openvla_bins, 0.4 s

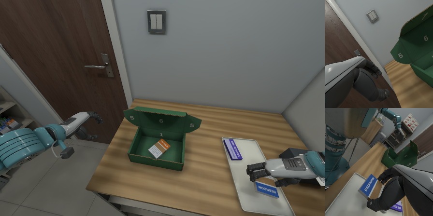R 345 245 415, 0 74 68, -95 -20 22, 56, tips 15 11 124, 21 81 125, 4 81 125. L -264 85 497, 22 45 87, -9 90 -44, 46, tips 15 -17 124, 21 -77 126, 4 -78 125. Base. Head -2 42. Camera 550, 0 -74 -67

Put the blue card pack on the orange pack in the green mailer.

75 93 143 134 140 144 109 128 128 128 128 128 128 128 128 128 128 128 128 128 128 128 122 128 128 128 128 128 128 128 128 128 128 128 128 128 128
